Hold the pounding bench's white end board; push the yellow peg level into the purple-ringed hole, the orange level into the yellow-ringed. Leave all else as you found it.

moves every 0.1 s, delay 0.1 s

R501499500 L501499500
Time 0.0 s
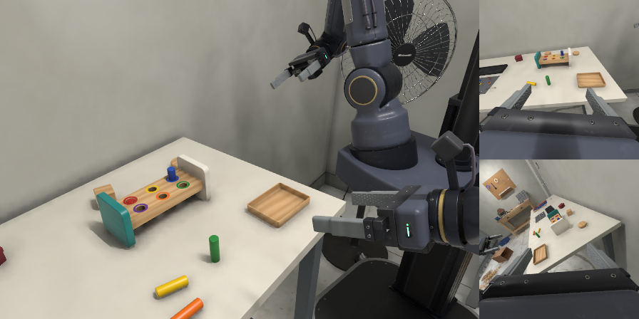C530 R533571482432533434447541575110e567486479 L537577351426537556565520573110e631497335

R496501500501499500500 L498501501497502500500
R488504500503498500500 L492503502492505501481
R479507494505497499500 L484505503486509501500
R471509484508497499500 L478507504480512501461
R467510475510496499500 L474509503476515501500
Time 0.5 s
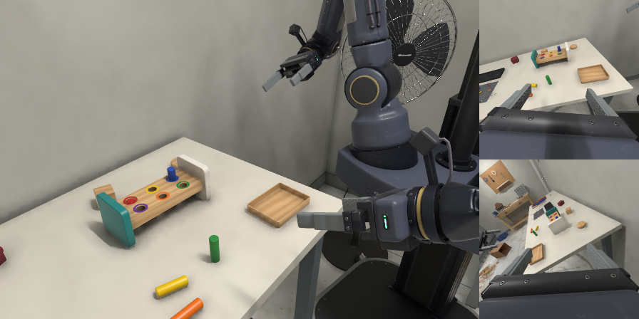C530 R524574478436539434444536575110e570485478 L531579352433548556574535558099e625498337

R465510469511495499500 L470510504473517501460
R464511466511495499500 L468510504471518502467
R466511466511495499500 L469509503472517502462
R466511463511495499500 L468510502471517502500
R467511463511495499500 L469510502471517502500
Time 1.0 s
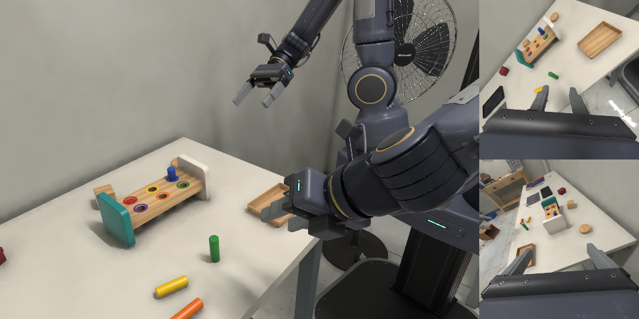C530 R504580460443553437437522575110e575484477 L513585354449574543584555506032e608501347

R468511463511495499500 L469510502471518501500
R469512462512495499500 L468511502471518501500
R471513461512495499500 L468512501472517502500
R472513461511495499500 L469511500472517502500
R475513463510495499500 L470512499472517502500
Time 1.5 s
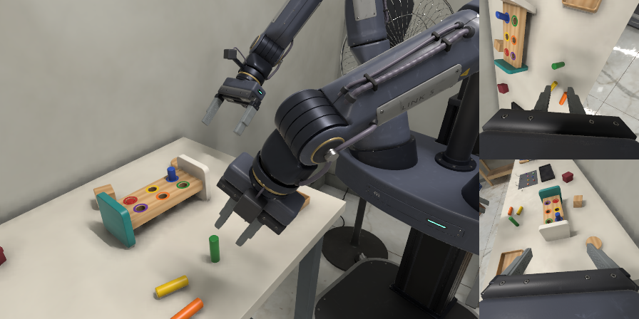C530 R486588439451567444430508571110e563487481 L495592354457589514575544450032e590508363

R479513466509496499500 L469514500471518502500
R485510475507497499500 L473515499474516502500
R491506482505498500500 L477515499477514502500
R496503490 L484512498482511502500
R499501496501499500500 L491509499487507501500
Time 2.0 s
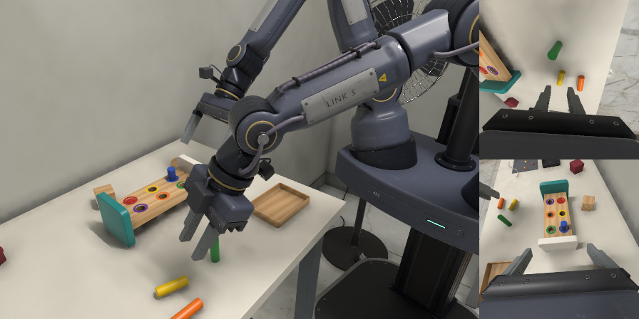C530 R478593426455574450426501568110e551490479 L480600354454588486554514417032e579519376

R501500499 L496505499493504501500
L499502499
L501500499499500500500
hold
hold
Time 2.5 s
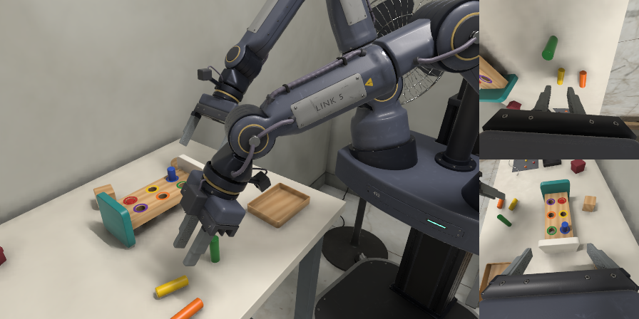C530 R478593426455574450426501567110e551491478 L479601354454586481551508414032e578521379

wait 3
R502498500 L502499499
R503498500
L502498500
hold
L502499500
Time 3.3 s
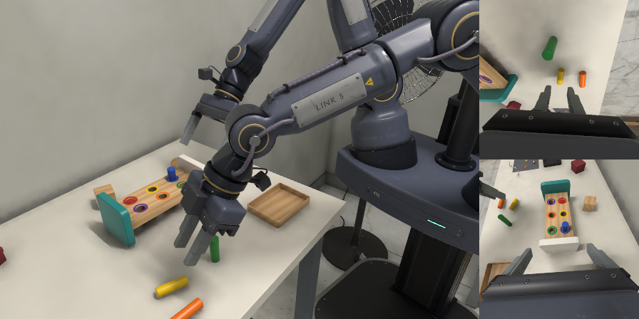C530 R479593426455574450426501567110e551490478 L479601353454587481551508414032e578520379

hold
R499504497 L500505499
R496513493500500501500 L498515499
R493519491 L496523498
R492519491e473518510 L496524498
R492515491 L497520498501501501500
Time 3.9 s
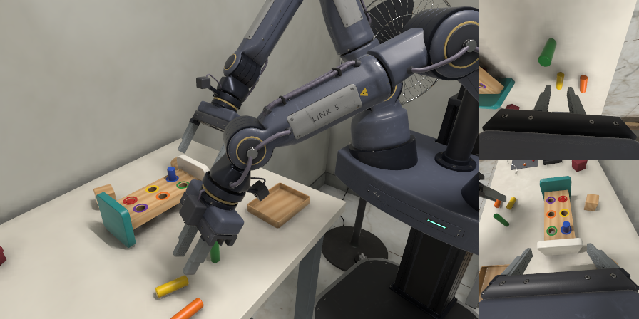C530 R476599423455574450426500567110e542496480 L478609353454587481551508414032e575526378

R494513493e479520516 L498517499
R498512493501500500500e482523524 L499512499
R499507496e485527532 L500508500
R498501498e491522528 L501504499
R499497499499500501500e496510513
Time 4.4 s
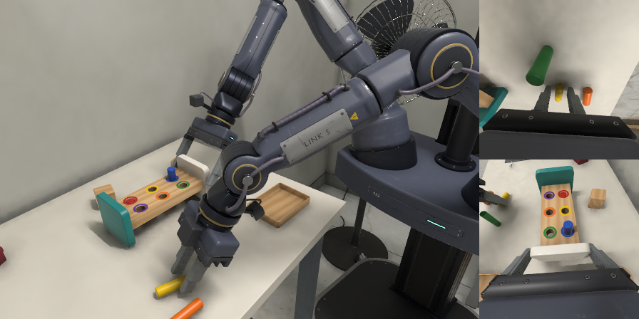C530 R473606419455575451426500567110e534507493 L476616352453586482550509414032e573530377

R501498498e499503502
R501499499500500500460e499501500 L501499500500500500468
R501499500500500500460e499501500 L501499500
R502499500500500501460e499500500
R502499500e499501500
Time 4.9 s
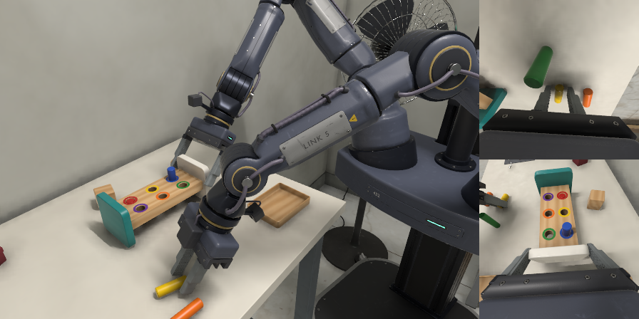C530 R473605419455574451426500567108e534508494 L476617352453586482550509414032e573530377

R502499499500500500460e499501500
R501499499500500500490
R501499499500500500490
R502499500500500500490 L501495500
L501488500
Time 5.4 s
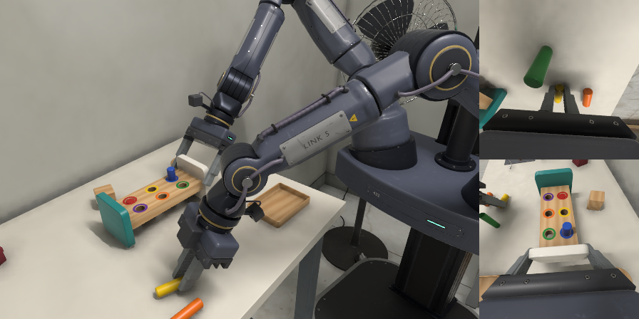C530 R472605419455574451426499567100e534508494 L476616352453587482550509414017e573530377

L501476500
L502464500
L502463500
L501471500
L501482500
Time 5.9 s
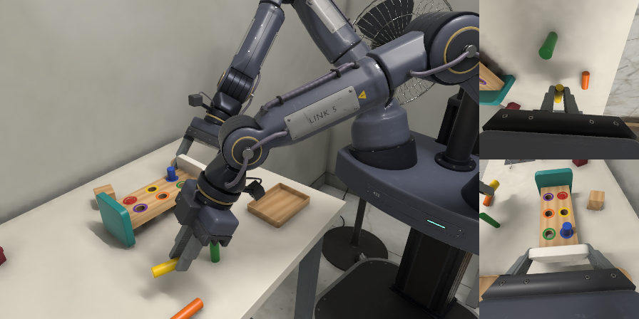C530 R473605419454574451426499567100e534508494 L476602352453586482550509414017e576523377

L501492500
hold
hold
L501498500501499500500
L500495503506494500500
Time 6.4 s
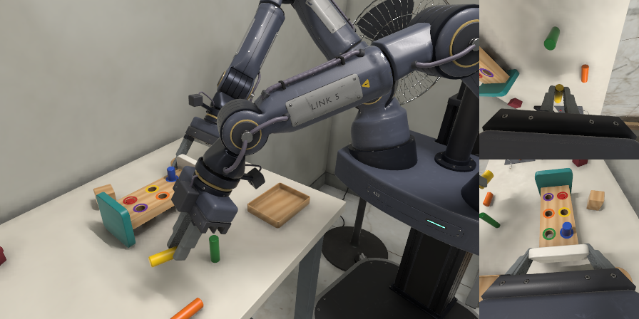C530 R473605419454574451426499567100e534508494 L476599352453587482550509414017e577522377

L499491507511489500500
L497488511517485500500
L494487515522482500500
L492488516523480500500
L491489517523480500500
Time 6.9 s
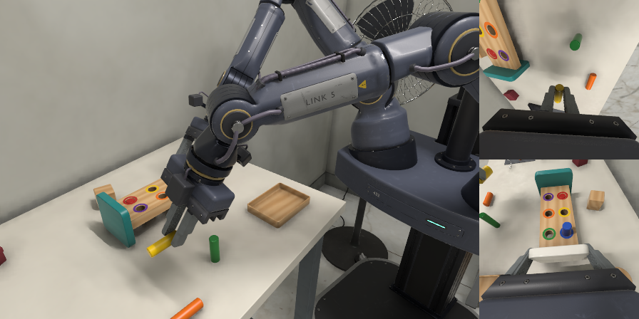C530 R473605419454574451426499567100e534508494 L473593358457590496570531436017e575526373

L491489519524480500500
L491491519524480500500
L490491519524479500500
L490492518523480500500
L489492519523480500500
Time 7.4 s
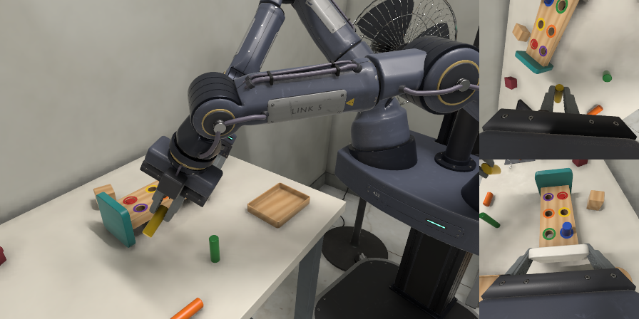C530 R473605419454574451426499567100e534508494 L467588368454587519586549487017e572534370

L488493519523480500500
L488494519523480500500
L489495519523480500500
L489496518523480501500
L489497518523480501500
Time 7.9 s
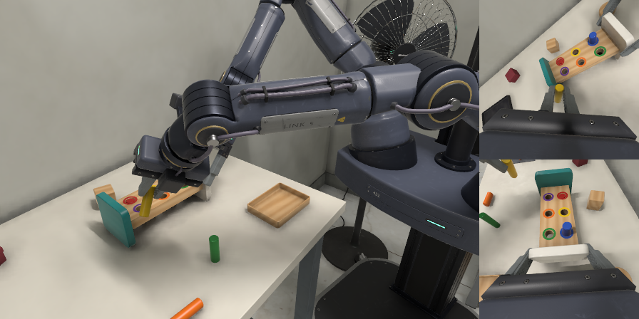C530 R473605419454574451426499567100e534508494 L460586378444575535581542541017e571536369

L488500518524479500500
L488502517523480500500
L490506515523480500500
L492508512522480500500
L494508508517484500500
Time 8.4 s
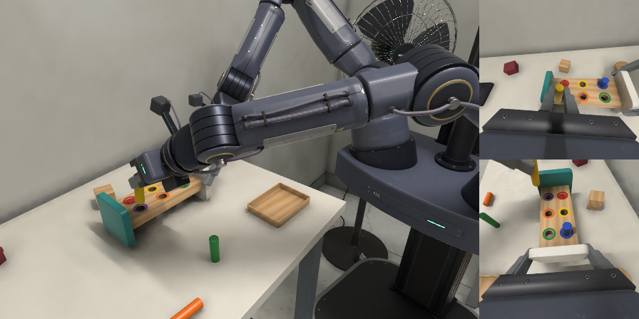C530 R473605419454574451426499567100e534508494 L453588388429558540557513581017e571535369

L497506504512490500500
L500504502507494500500
hold
hold
L501499500500500501500
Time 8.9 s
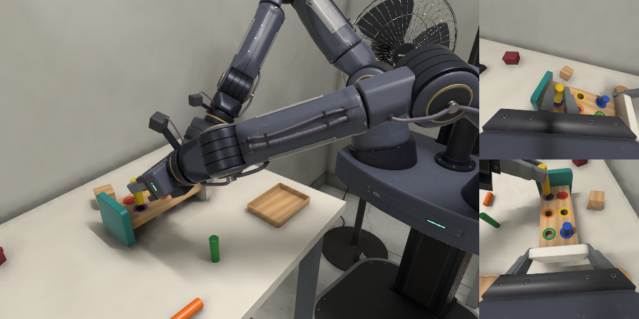C530 R473605419454574451426499567100e534508494 L451590389423552538544499590017e571536368

hold
hold
hold
L502503500501500499500
L501507500
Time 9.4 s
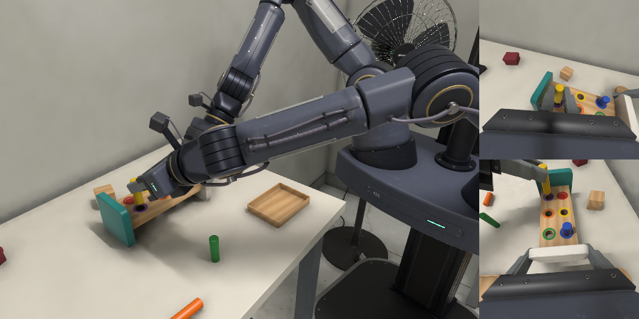C530 R473605419454574451426499567100e534508494 L451591389423552538544499590017e571536368

L501507500
L501505500500499500500
L502504499
L502505500
L502507500
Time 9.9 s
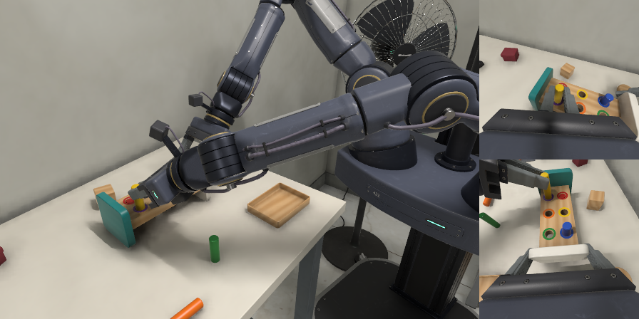C530 R473605419454574451426499567100e534508494 L451595389423552538543498590017e570538368

L502510500
L502510500
L502513500
R502499499 L502513500
Le497506506
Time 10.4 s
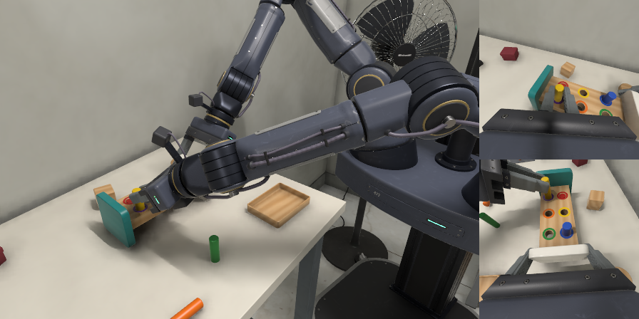C530 R473605419454574451426499567100e533508494 L451598389423551538543498590017e570540367

hold
hold
L502503500500500499510
L502501500500500499511
L502500500
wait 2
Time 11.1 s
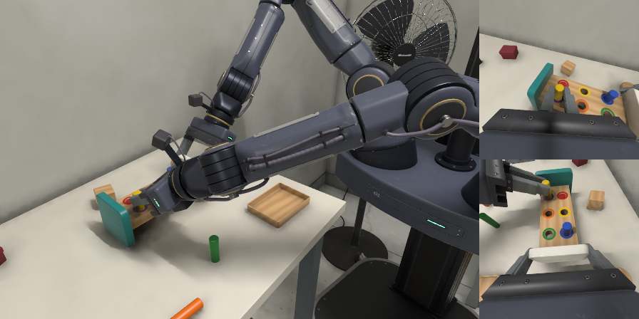C530 R473605419454574451426499568100e534508494 L451598389423551538543498590024e570540368

L501496500
L500485501
L500477502
L500482501
hold
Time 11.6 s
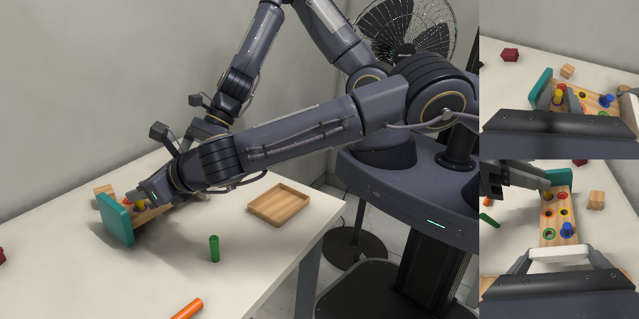C530 R473605419454574451426499567100e534508494 L450592390423552538543498590028e570537370

hold
L502499500500500500480
L502499500
hold
hold
hold
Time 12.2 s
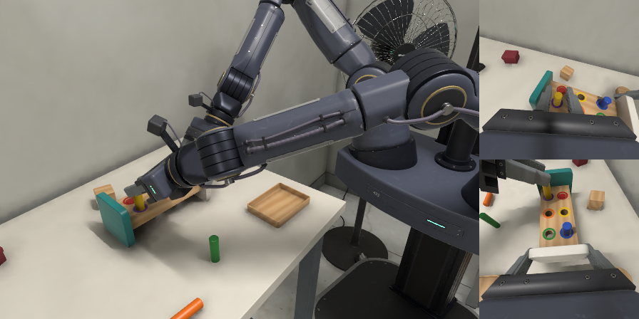C530 R473605419455574451426499567100e534508494 L450592390423552538543498590017e570537370

hold
hold
L502503500
L502507500
L502511500
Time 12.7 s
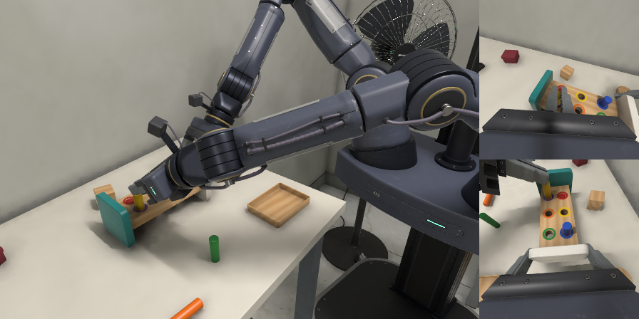C530 R473605419454574451426499567100e534508494 L450593390423551538543498590006e570538369

L502516500
L502522500
L502528500
L501523499
L501521499
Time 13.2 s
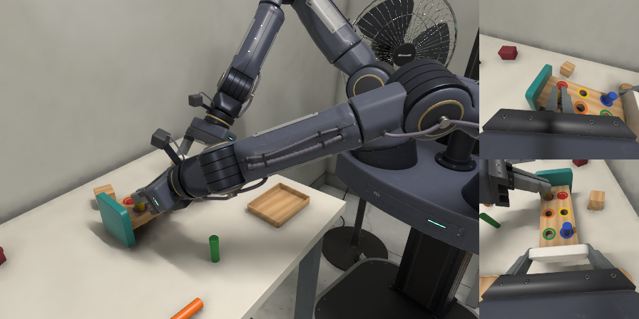C530 R473605419455574450426500567100e533508494 L450600390423551539544498590006e569542368

L502516498
L502508499
R502499500500500500500 L502508499
hold
hold
L505498497493505497500
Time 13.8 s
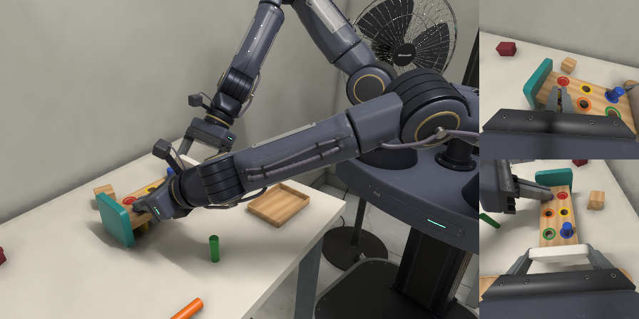C530 R473605419454574451426500567100e533508494 L450603390423550538544499590005e569544367

L508488494485510496506
L513480489479514497500
L517480484475517497513
L520484479473519496500
L522489477473519496519
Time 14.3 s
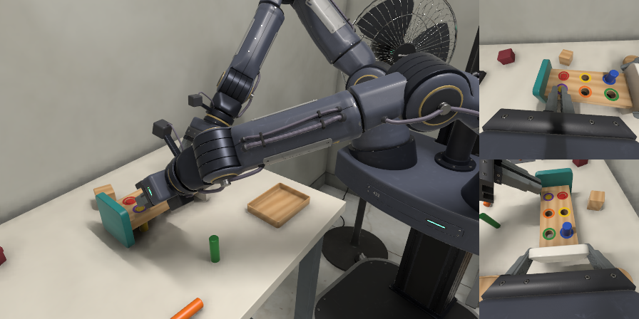C530 R472605419455574451426500567100e534508494 L456596384435568534564525573010e571536372

L523492476473519497500
L523494475473519496507
L523497474473518496500
L523499474473519496500
L522500474474519497500
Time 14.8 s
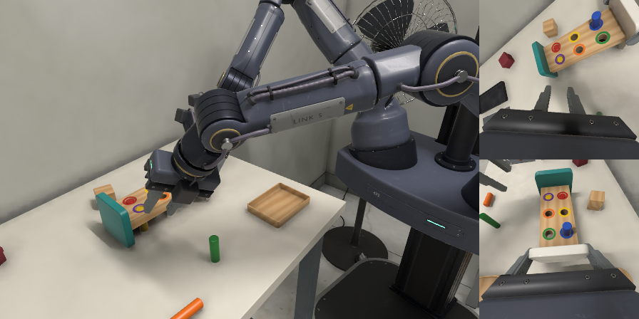C530 R473605419455574451426500567100e534508494 L468593370450585515585546526032e574528374

L521501473474519497500
L522502473473519496500
L521504472473518496500
L519505473473518497500
L519507473473518497500
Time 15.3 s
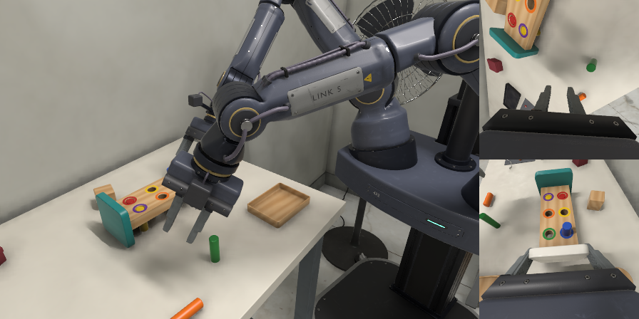C530 R473605419455574451426500567100e533508494 L479595355456589487588539472032e579519379

L518508473473519497500
L515510476475518497500
L510510482480514497500
L506509488486509498500
L504505494492505499500
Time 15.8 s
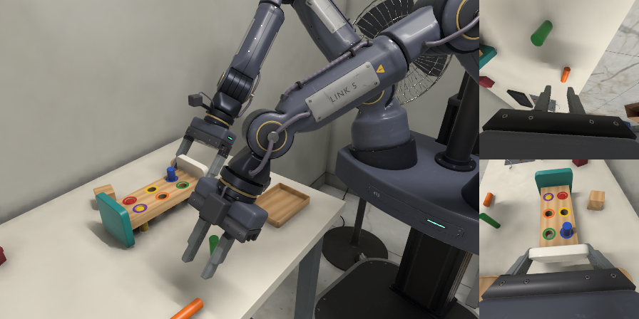C530 R473605419455574451426500567100e533508494 L486600343453580464573513433032e580517385

L503502498496502500500
L501500499
hold
hold
hold
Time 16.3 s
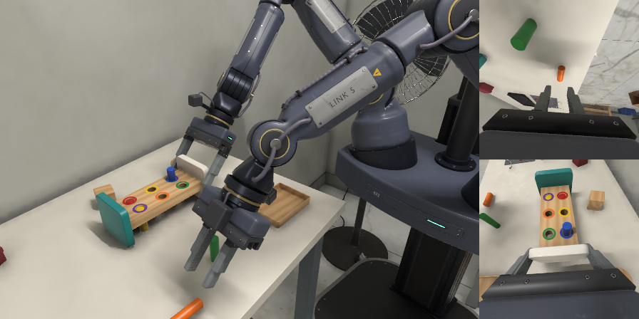C530 R473605419455574451426500567100e533508494 L486602342452579461571509430032e580518387

L500509499
L498519497500500499500
L497523496
L497522497501500499500
L498519498
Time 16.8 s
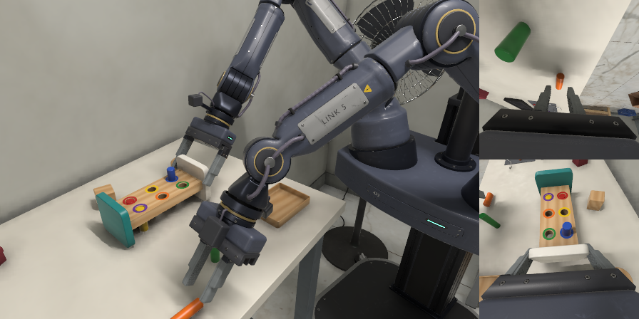C530 R473605419455574451426500567100e534508494 L484611341454580461572508431032e576524386

L499515497
L499509498
L500506499
hold
hold
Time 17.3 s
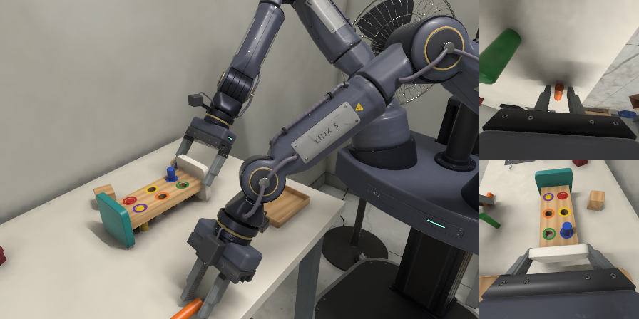C530 R473605419455574451426500567100e534508494 L484617340454580461572508431032e574528385

L501499500500500500468
hold
hold
hold
hold
hold
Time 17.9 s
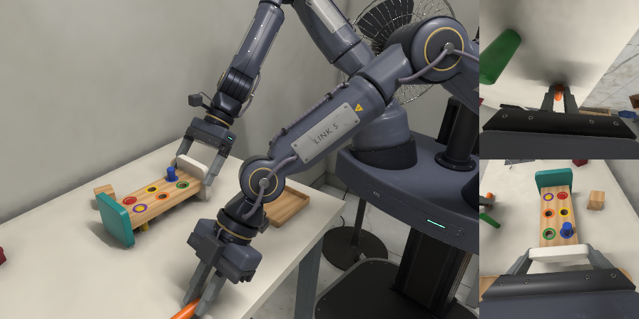C530 R473605419455574451426500567100e533508494 L483617340454580461572508431017e574528385

L502498500
L502492500
L501484500
L501471500
L501462500
L501465500
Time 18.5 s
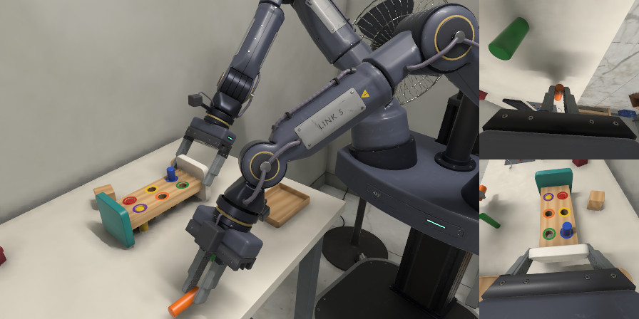C530 R472605419455574451426500567100e533508494 L484605340454580461572508431017e577522384

L501475500
L501486500
hold
hold
L500495504504497501500
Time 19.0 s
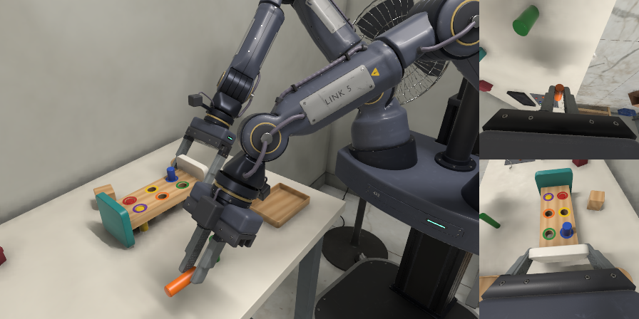C530 R472605419455574451426500567100e533508494 L483599340454580461572508431017e579519384

L498491509509493501500
L495488516514489502500
L492488523519486502500
L489488529523484502500
L489489531524482502500
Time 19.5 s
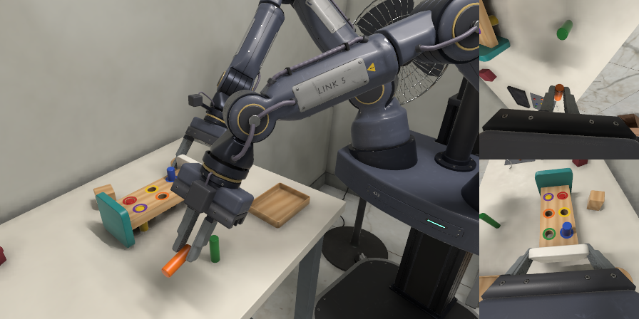C530 R473605419455574451426500567100e534508494 L479593350458588476584528453017e578520380

L488490533524481502500
L487491534524482502500
L487491534525482503500
L487492534525482503500
L486493534524481502500
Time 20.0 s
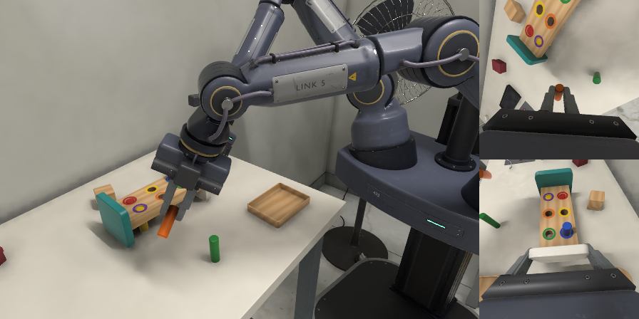C530 R473605419455574451426500567100e534508494 L472589369458591504591542502017e574528377

L485493535524481502500
L486494534524482503500
L486496533524482503500
L485496533525482503500
L485498534525481503500
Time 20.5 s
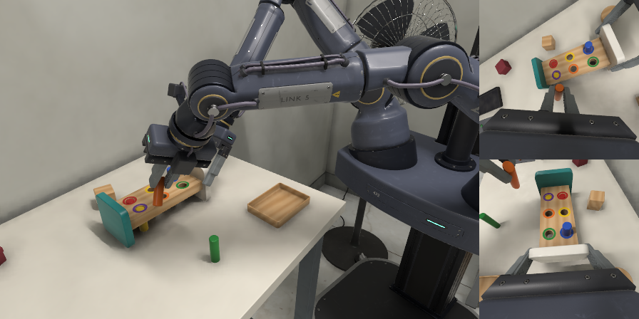C530 R473605419455574451426500567100e534508494 L463586388449582528580532551017e571534377

L485500533525481503500
L486502532524482503500
L488505526521484503500
L490507521518486502500
L494507514513490501500
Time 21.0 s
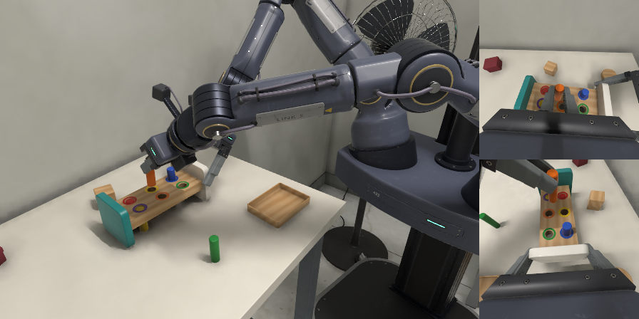C530 R472605419455574451426500567100e534508494 L455589403435565540556506582017e570536380

L498506508508493501500
L500503503504496501500
L501500502502499501500
hold
hold
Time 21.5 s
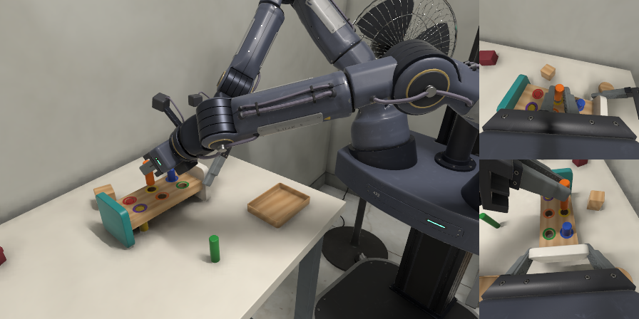C530 R473605419455574451426500567100e534508494 L453591406431560541551500586017e570536380

hold
L501504501499500499500
L500508502499500498500
L501508501499500499500
L502505500
L502504500
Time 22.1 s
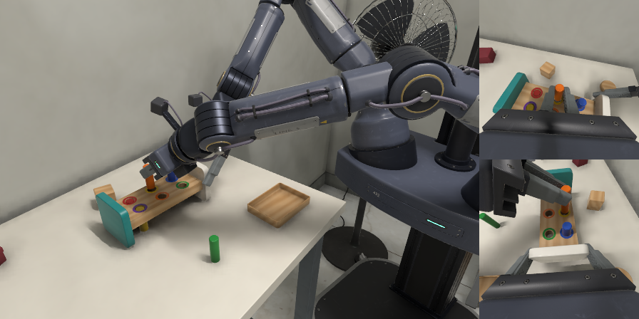C530 R472605419455574451426500567100e534508494 L453594406433562540551500586017e569538381

L501505500
L501507500
L502511500
L501514500
L502512500
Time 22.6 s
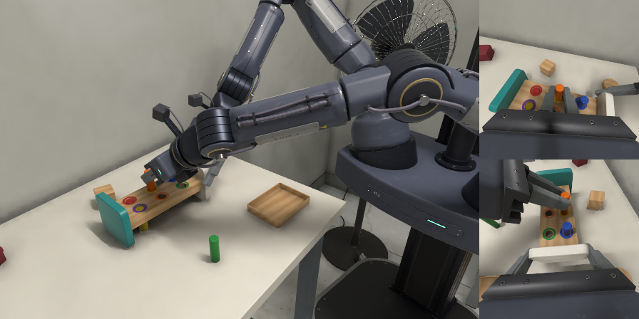C530 R472605419454574451426500568100e533508494 L453597406432561540551500586017e569540380

L502513500
hold
hold
L502506500499500497510
L502501500499500498511
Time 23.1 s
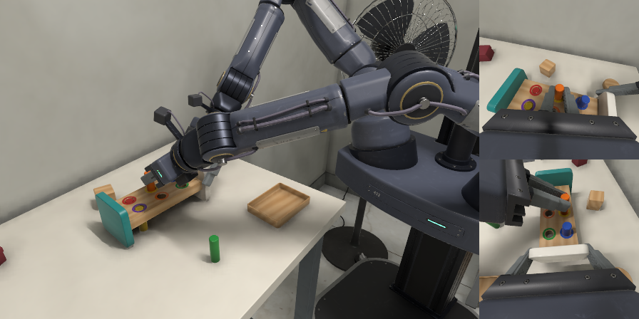C530 R472605419454574451426500568100e533508494 L453597406431561540551500586017e568540380

L502500500
hold
R503499500
L502496500
L501485500
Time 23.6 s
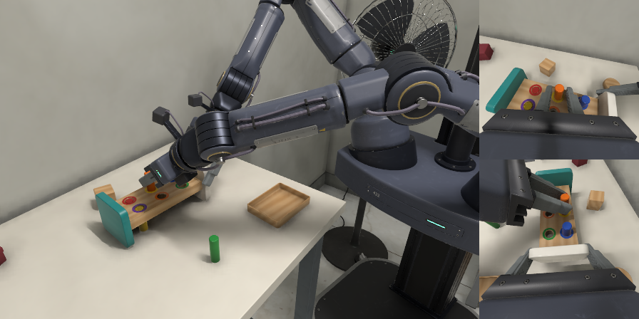C530 R472605419454574451426500568100e534508494 L453598406432562540551500586028e569540381

L500476501
L500481501
hold
L501498499
L501499499500500500480
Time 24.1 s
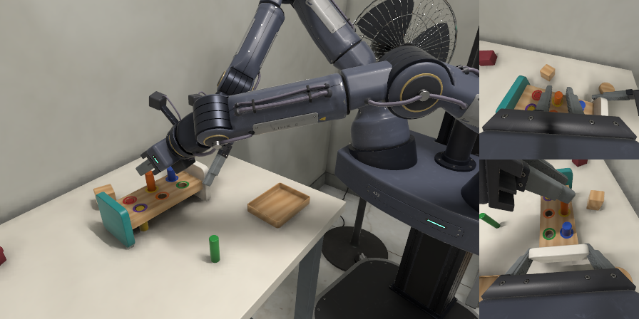C530 R473605419455574451426500568100e534508494 L452591407433562540551500586028e569539382

hold
L502499500
hold
hold
hold
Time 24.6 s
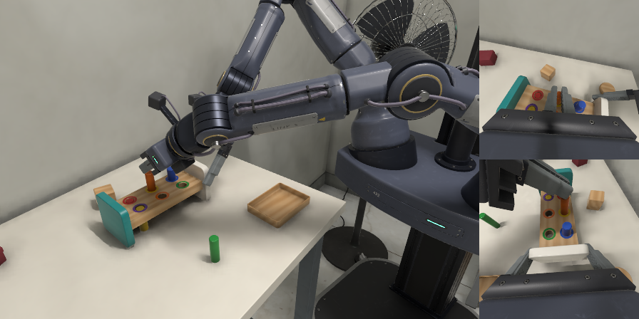C530 R473605419455574451426500568100e534508494 L452591406433562540551500586006e569539382

hold
L502503500
L502507500
L502510499
L502515499
R502499499 L502521499
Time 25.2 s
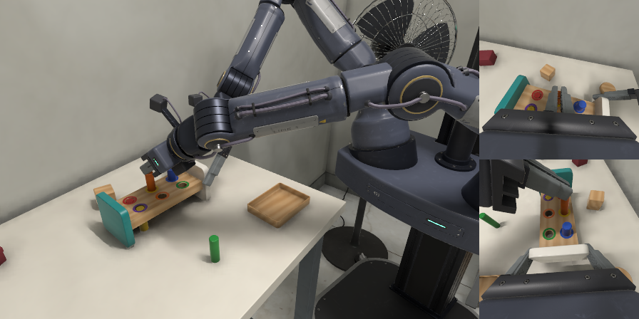C530 R473605419455574451426500567100e533508494 L452592406431561540551500586006e569539381

L502527499
L502533499
L503538499
L503545499
R499501499 L499501499500500500500
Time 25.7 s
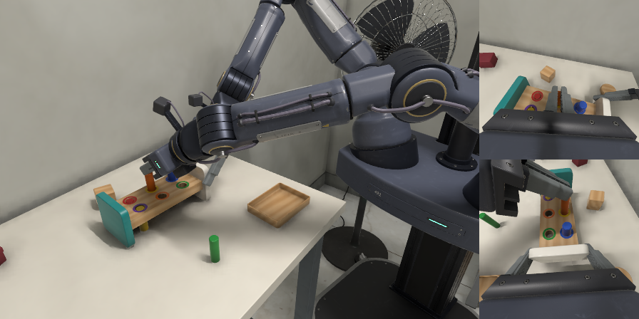C530 R473605419455574451426500567100e533508493 L452592407429557541551501586006e569539379

hold
hold
hold
hold
hold
